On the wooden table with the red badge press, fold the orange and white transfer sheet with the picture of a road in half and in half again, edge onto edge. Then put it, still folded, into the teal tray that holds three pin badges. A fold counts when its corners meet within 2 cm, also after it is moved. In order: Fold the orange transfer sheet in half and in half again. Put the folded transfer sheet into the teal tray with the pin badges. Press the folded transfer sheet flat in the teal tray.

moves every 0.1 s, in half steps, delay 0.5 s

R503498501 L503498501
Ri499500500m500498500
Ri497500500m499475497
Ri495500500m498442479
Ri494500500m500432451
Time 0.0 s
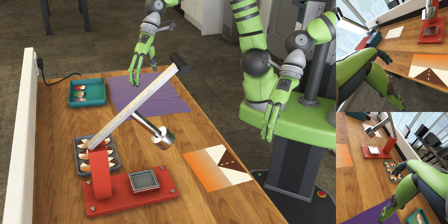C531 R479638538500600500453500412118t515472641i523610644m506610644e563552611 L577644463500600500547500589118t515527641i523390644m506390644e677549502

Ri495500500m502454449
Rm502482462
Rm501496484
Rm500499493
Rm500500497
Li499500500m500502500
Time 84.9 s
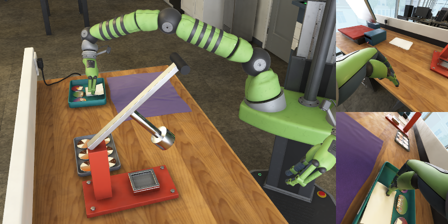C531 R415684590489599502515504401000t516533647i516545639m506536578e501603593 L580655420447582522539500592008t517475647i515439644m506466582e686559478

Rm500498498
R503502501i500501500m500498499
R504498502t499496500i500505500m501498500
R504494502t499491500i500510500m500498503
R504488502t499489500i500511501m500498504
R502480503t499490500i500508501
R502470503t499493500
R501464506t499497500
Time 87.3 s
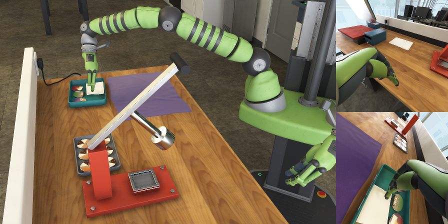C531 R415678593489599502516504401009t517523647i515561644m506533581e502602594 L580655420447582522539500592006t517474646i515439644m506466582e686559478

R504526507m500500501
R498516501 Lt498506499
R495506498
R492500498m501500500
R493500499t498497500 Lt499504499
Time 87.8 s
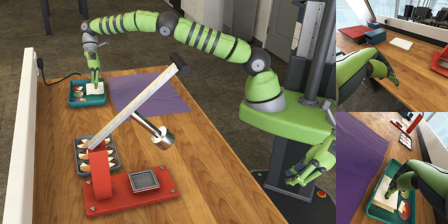C531 R416681605493600505519506402009t517523647i515561644m506533581e500609600 L580655420447582522539500592006t517474646i515439644m506466582e686559478

R496500500
R498496501t497496500
R501488502
R504478502t497497500i499501500
R507470505
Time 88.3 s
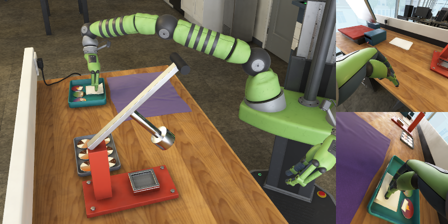C531 R415684605493600505520506402009t517523647i515561644m506533581e499612601 L580655420447582522539500592008t516476647i515439644m506466583e686559478

R514466508500500500500t498499500m500501500
R520470511501500497500t498500500
R525478516502500495500t499500500 Lt499504498
R530484520502500492500
R529490523501500490500
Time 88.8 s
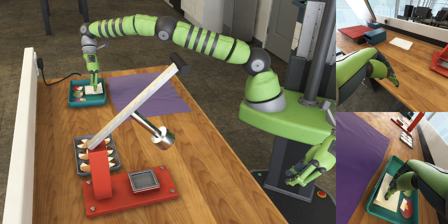C531 R415683605493600505520506402011t516521647i515561644m507533581e499614601 L580655420447582522539500592008t516476647i515439644m506466583e686559478

R523494517
hold
Rt499500499
Rm500501501
hold
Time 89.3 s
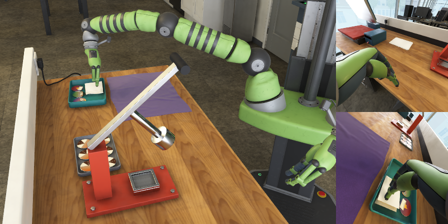C531 R418679607495600506520507402011t516521647i515561644m506533581e500609601 L580655420447582522539500592007t516475646i515439644m506466583e686559478

Rt499498499
R501498502500506500500
R500498504499520498500
R498500505496536498500e505484497
R498500508495546496500
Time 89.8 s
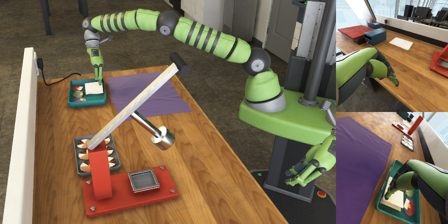C531 R420678610499600506520506402010t516523647i515561644m506534581e500609602 L580655420447582522539500592007t517474646i515439644m506466583e686559478

R495500507495552496500t499497498
R495502507495554496500m499500502
R495500507496548498500
R498500505497534499500
R499498503
hold
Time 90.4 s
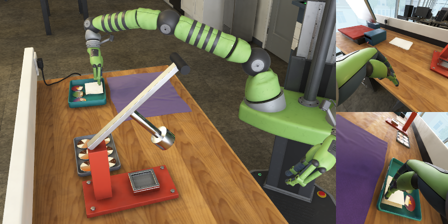C531 R420679610501600505507505400009t517524647i515561644m506534581e501607602 L580655420447582522539500592007t517474646i515439644m506466583e686559478

Ri500499500
hold
hold
R504504500t498494499
R505512502
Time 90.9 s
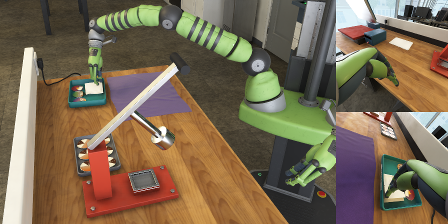C531 R419679611504600502479503402006t517527646i515562644m506534582e503602602 L580655420447582522539500592007t517474646i515439644m506466583e686559478

R505520502
R505524502
R503522501m501500500
R503520501
Rt499496500m501500499
R503508501
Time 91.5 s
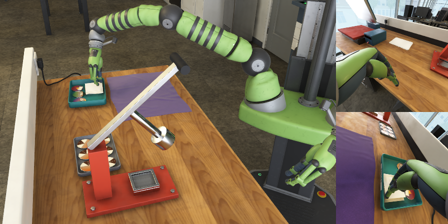C531 R419680611504600502478503402008t516525647i515562644m505534582e503602602 L580655420447582522539500592007t517474646i515439644m506466583e686559478

R503504501
Rt498497500m500500499
Rt498497500
Rt498497500
Rt498497500
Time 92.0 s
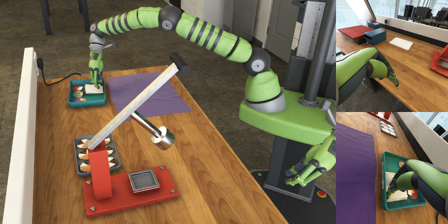C531 R419684611504600502478503402009t516523647i515561644m506533582e503603602 L580655420447582522539500592007t517474646i515439644m506466583e686559478

hold
R504502502t497497500
R504494502
R503484501
R502472496
R502462492
R505466481t499500500
R508474473t500501500
R509486474
hold
Rt499499500
